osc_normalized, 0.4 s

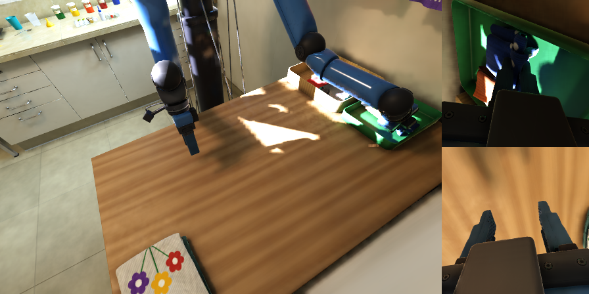R 435 -269 101, 31 0 -95, 95 -2 31, 60. L 653 414 43, -4 69 -73, 3 -73 -69, 11. Base. Camera 876 -327 601, -60 21 -77, 43 90 -8

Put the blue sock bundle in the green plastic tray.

[0.000, 0.000, 0.000, 0.000, 0.000, 0.000, -0.28, 0.003, -0.082, -0.039, 0.016, -0.003, -0.009, 0.88, 0.000, 0.000, 0.000]
